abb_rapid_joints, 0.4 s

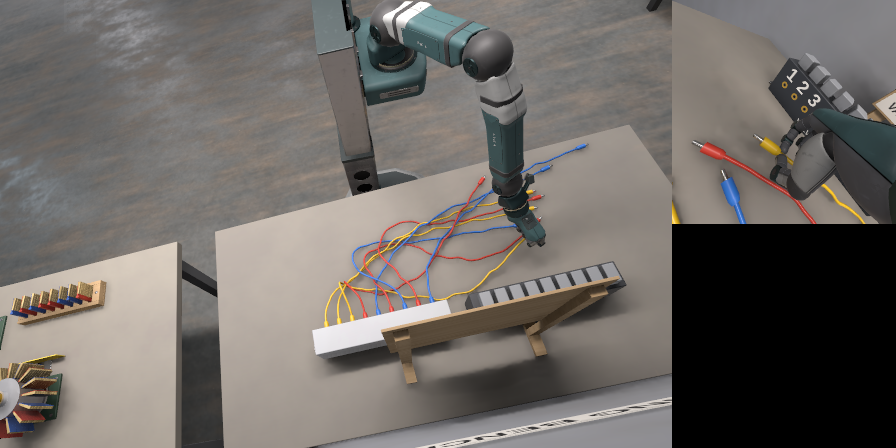R joints 61 68 94 -19 5, 363 -506 861, 5 2 -100, 42 -91 0, 0, tips 19 38 107, 21 54 108, 7 45 63. Torso joints 817. Base. Camera -51 -922 2004, -12 45 -89, 98 -10 -18
MoveAbsJ [60.9,67.9,94.1,-19.2,5.3], vmax, fine, tool0;
g_MoveTo 0.0;
Set_thumb [18.9,37.8,106.6];
Set_index [21.4,53.7,108.1];
Set_middle [6.6,45.0,62.8];
Set_torso [817.2];
Set_base [0.0,0.0,0.0];

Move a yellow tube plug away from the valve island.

MoveAbsJ [61.4,61.4,113.9,-32.3,6.1], vmax, fine, tool0;
Set_thumb [19.2,53.0,97.6];
Set_index [21.5,39.6,98.9];
Set_middle [6.6,45.0,62.7];
Set_base [0.1,0.0,0.0];
